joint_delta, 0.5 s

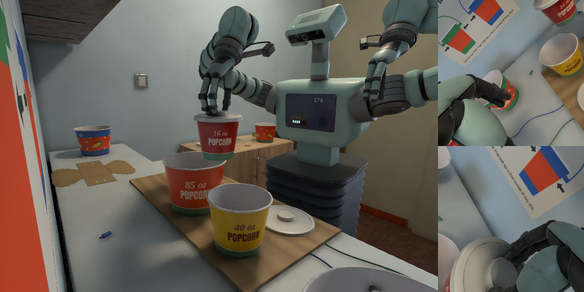R joints 109 30 -67 70 101 -97 82, 599 34 290, 0 0 -100, 98 20 0, 33, tips 12 16 104, 18 62 105, 4 63 105. L joints 117 105 -68 140 131 -100 95, 351 257 320, 0 0 -100, -100 0 0, 81, tips 13 10 103, 18 -89 104, 3 -90 105. Torso joints 241. Camera 951 387 327, -69 -69 -23, -71 71 1

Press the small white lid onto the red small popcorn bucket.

R495370481379430559490485t502512498i500493499m500495499 L501497500500501499503500
